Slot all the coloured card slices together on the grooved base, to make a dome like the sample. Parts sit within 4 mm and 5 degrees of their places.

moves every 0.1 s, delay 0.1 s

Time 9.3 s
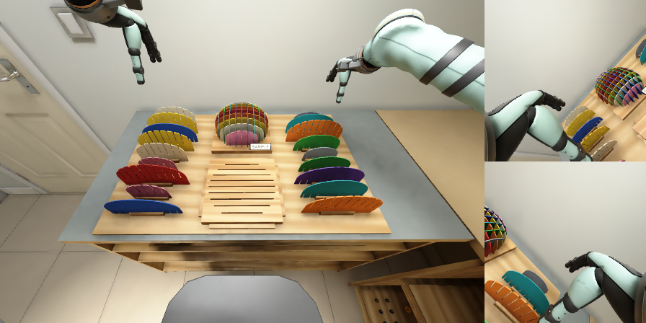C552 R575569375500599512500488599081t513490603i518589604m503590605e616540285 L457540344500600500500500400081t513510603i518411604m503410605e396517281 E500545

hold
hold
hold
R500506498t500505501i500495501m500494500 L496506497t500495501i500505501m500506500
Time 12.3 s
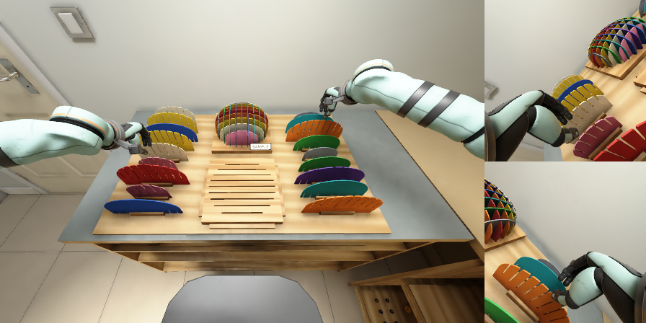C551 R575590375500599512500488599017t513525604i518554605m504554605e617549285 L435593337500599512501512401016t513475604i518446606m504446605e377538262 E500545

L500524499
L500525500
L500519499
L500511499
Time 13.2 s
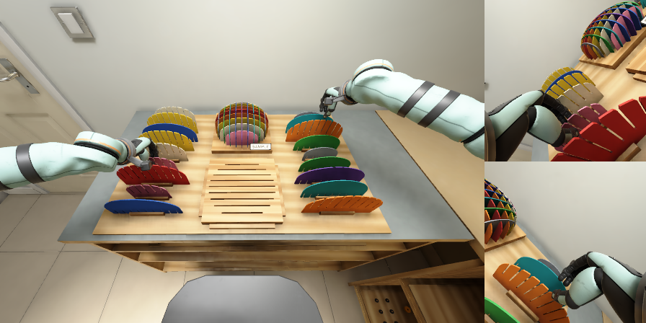C551 R575590375500599512500488599017t513525604i518554605m504554605e617549285 L435607337500599512500512401016t513475604i518446606m504446605e378546264 E500545

Lt502486495i500508497m500508496
Lt503486495i500508497m500508496
Lt502487495i500508497m500507496
Lt502487494i500508497m501507496
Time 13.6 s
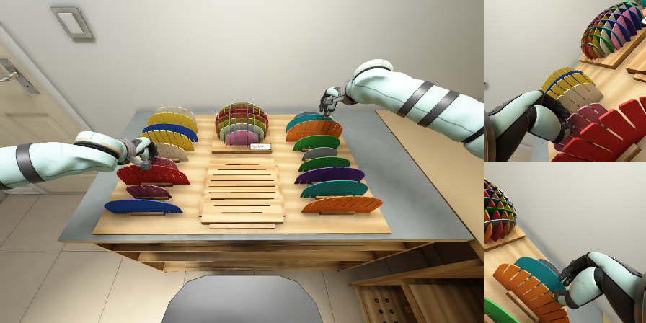C551 R575590375500599512500488599017t513525604i518554605m504554605e617549284 L435607337500599512500512401000t514464602i518454604m503454602e378546264 E500545

Lt502486493m501507496
hold
Li498508496
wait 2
L500490499
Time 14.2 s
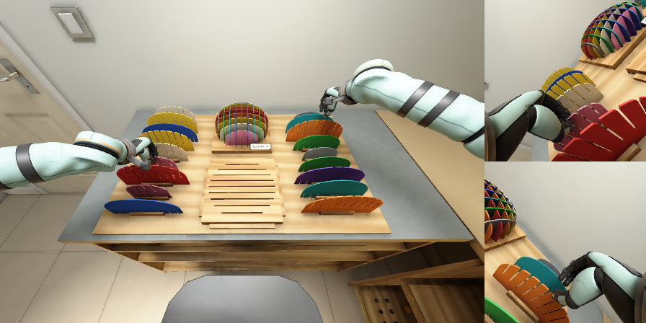C551 R575590375500599512500488599017t513525604i518554605m504554605e617549284 L435607337500599512500512401000t515463602i518454603m504454602e378546264 E500545

L500479499
L501467498e501481498
L501457499
L502448499
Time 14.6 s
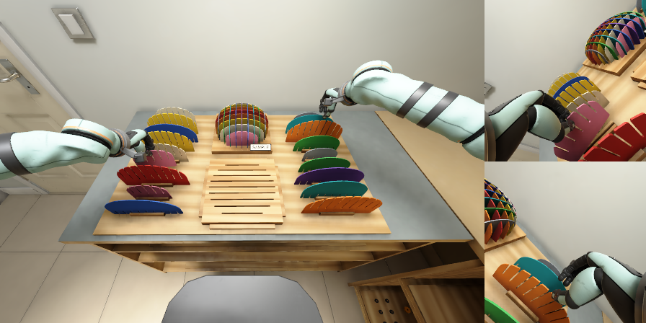C551 R575591375500599512500488599017t513525604i518554605m504554605e617550285 L435597338500599513500513401000t515463601i518453604m504455601e378542263 E500545

L507445499
L523450501500501500500
L540462503500502499500
L552479504500502499500
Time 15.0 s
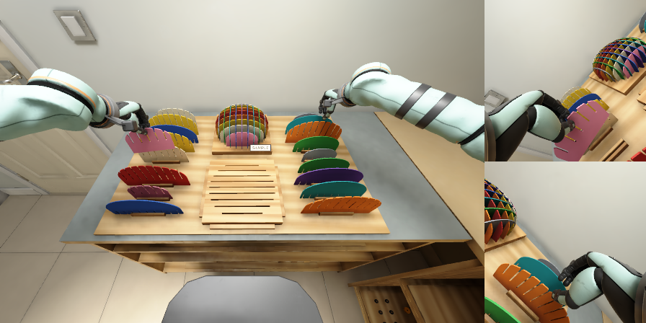C551 R575591375500599512500488599017t513525604i518554605m504554605e617550285 L442576339500599513499513401000t515463601i518453604m504455601e379533265 E500545

L558492504500502499500
L560497503500503499500
L560498502501503499500e539501542
L559498502501503498500e545497538
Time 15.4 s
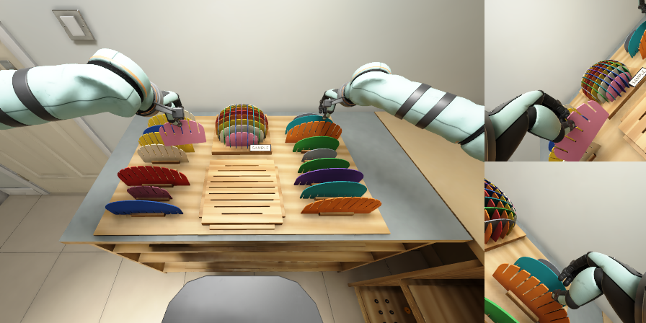C551 R575591375500599512500488599017t513525604i518554605m504554605e617550285 L464573340502599512496512401000t515463601i518453604m504455601e392534283 E500545

L559499503e548500535
L559499503501503499500e549500530
L556505502501503499500e548505525
L545518502501502498500
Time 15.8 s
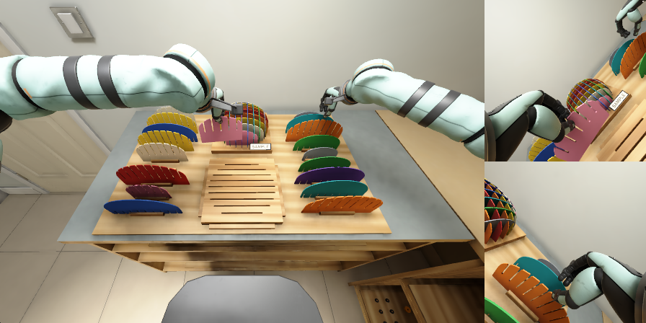C552 R575590375500599512500488599017t513525604i518554605m504554605e617549284 L493572342504599513492513401000t515463601i518453604m504455601e413531298 E500545

L530533501500502498500
L514537500
L502533500501501499500
L498525499
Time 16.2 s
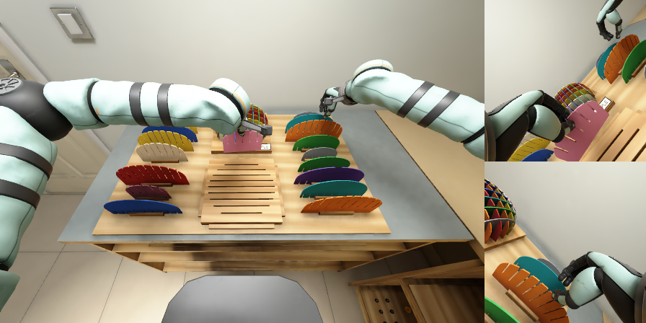C552 R574590375500599512500488599017t513525604i518554605m504554605e617549284 L505586342505599512490513401000t515463601i518453604m504455601e425539304 E500545

L498516498
L499507498
L499501499
hold
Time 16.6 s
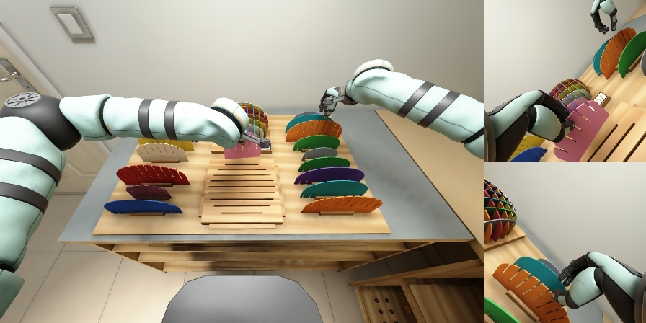C551 R575590375500599512500488599017t513525604i518554605m504554605e617549284 L505592342506599513489514401000t515463601i518453604m504455601e425545304 E500545

hold
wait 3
L498498498
hold
hold
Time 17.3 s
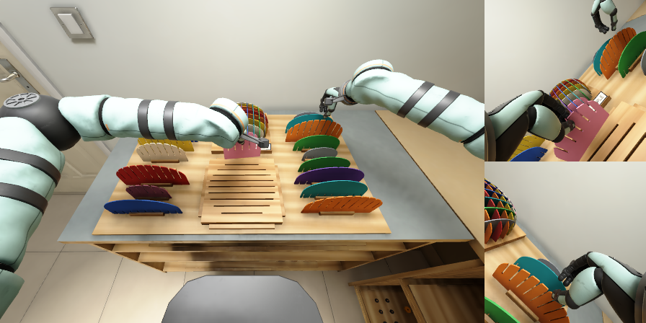C551 R575590375500599512500488599017t513525604i518554605m504554605e617549284 L504592342506599513489514402000t515463601i518453604m504455601e425545304 E500545

L499499499
hold
L500502499500503501500
L501507499500508505500
L500512500501508505500
L500514499501504502500
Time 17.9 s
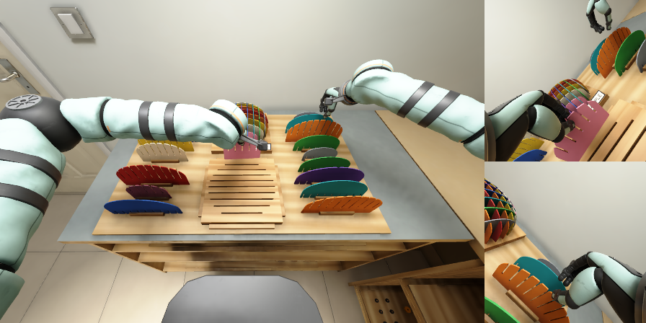C551 R575590375500599512500488599017t513525604i518554605m504554605e617549284 L505594342504599513486513402000t515463601i518453604m504455601e425546304 E500545

L499512498
L499507499
L499502499
hold
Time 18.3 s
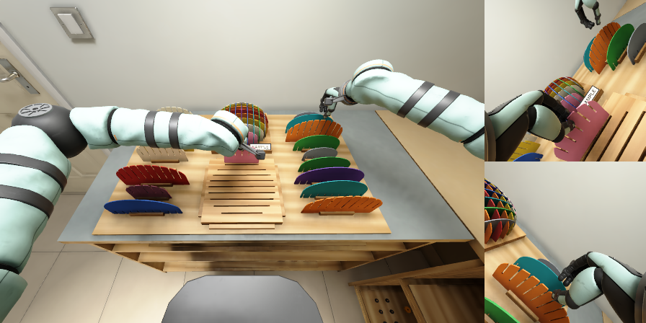C551 R575590375500599512500488599017t513525604i518554605m504554605e617549284 L505600343501599513480513403000t515463601i518453604m504455601e425550304 E500545

hold
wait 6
L499500499500501500500
L499502498500501501500
L499503498
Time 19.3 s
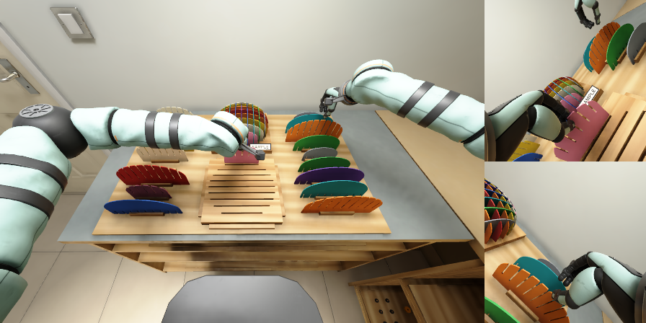C551 R575590375500599512500488599017t513525604i518554605m504554605e617549284 L505600343502599513479513403000t515463601i518453604m504455601e425550304 E500545

L499502498
L499501500
L499501501
L499501500
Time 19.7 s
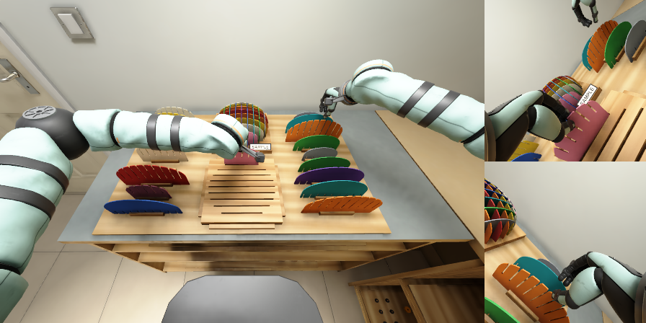C551 R575590375500599512500488599017t513525604i518554605m504554605e617549284 L505602343501599513479513403000t515463601i518453604m504455601e425551304 E500545

L500501498
L501501498
hold
L499500499500500498500
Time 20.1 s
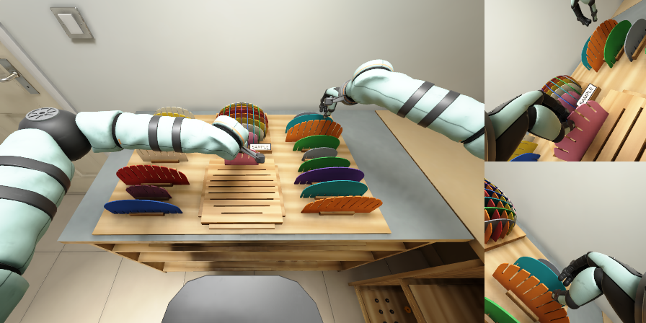C551 R575590375500599512500488599017t513525604i518554605m504554605e617549284 L505603343501599513479513403000t515463601i518453604m504455601e426552304 E500545

L497501498500500497500
L496503498500500497500
L496503499500500497500
L497503499
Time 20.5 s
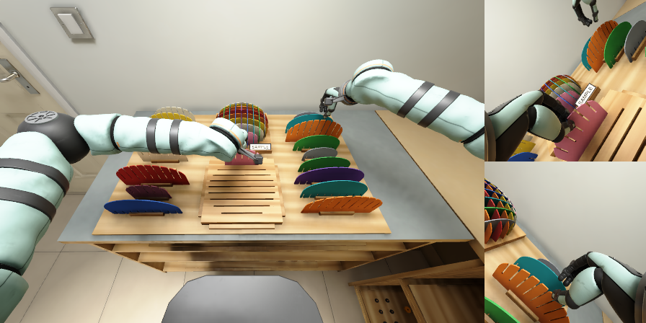C551 R575590375500599512500488599017t513525604i518554605m504554605e617549284 L504604343504599513479514403000t515463601i518453604m504455601e424553304 E500545

L499503499500500499500
hold
hold
hold
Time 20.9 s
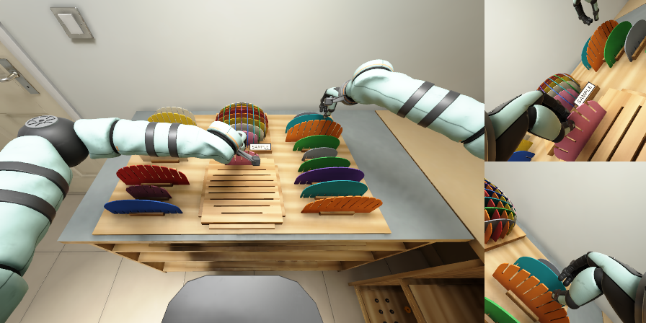C551 R575590375500599512500488599017t513525604i518554605m504554605e617549284 L504606343506599513480514403000t515463601i518453604m504455601e423555303 E500545

Lt498506500i500496500m500495501
Lt499505500i499496500
Lt499505499i499496500m501495500
L499499499t499505500i499496500m500495501
Lt499504502i501498501m499499502
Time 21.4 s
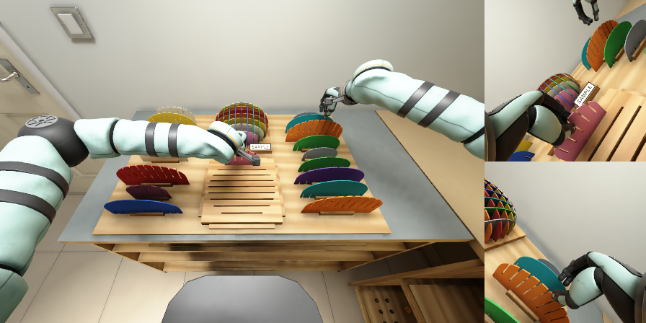C551 R575590375500599512500488599017t513525604i518554605m504554605e617549284 L504606343506599513480514403005t514467601i517449604m505451602e423555303 E500545

Lt499501502i501501501m499502501
Lt499500502i501503501m499503501
Lt499502501i500502500m500501501
Lt499503502i500500501
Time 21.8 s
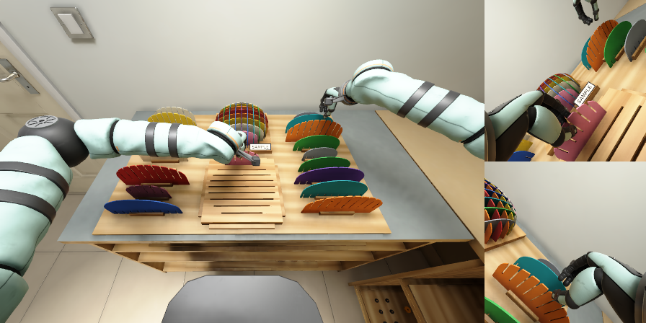C551 R575590375500599512500488599017t513525604i518554605m504554605e617549284 L504606343506599513480514403008t513470603i518449605m504451603e423555303 E500545

Lm500499501
hold
hold
L499489499
L499477499
